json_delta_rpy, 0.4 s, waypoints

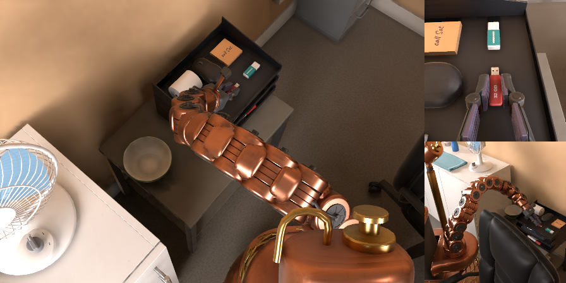R 636 204 602, 57 -57 -59, -71 -71 0, 17. Camera -60 354 1752, 41 -6 -91, -9 -100 3

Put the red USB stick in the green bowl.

{"arm": {"position": {"x": -13.0, "y": 22.4, "z": 52.3}, "rotation": {"roll": 1.5, "pitch": 1.3, "yaw": 8.6}, "grip": 0.08}}
